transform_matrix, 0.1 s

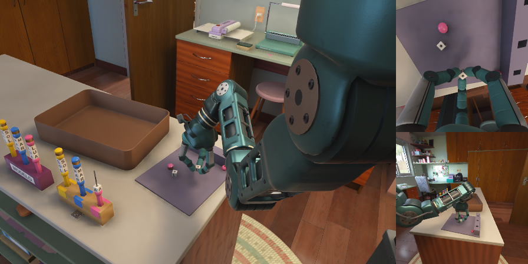R 303 -384 55, 0 0 -100, -90 -44 0, 13, tips 0 -13 152, 13 7 152, -14 8 152. Base. Camera 158 244 614, 20 -80 -56, -96 -28 6
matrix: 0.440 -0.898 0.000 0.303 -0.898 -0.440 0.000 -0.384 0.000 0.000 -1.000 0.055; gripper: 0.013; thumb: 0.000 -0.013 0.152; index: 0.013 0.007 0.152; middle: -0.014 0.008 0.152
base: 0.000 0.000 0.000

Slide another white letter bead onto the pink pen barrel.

matrix: 0.399 -0.917 0.000 0.324 -0.917 -0.399 0.000 -0.360 0.000 0.000 -1.000 0.094; gripper: 0.000; thumb: 0.000 -0.009 0.150; index: 0.008 0.004 0.149; middle: -0.007 0.004 0.149
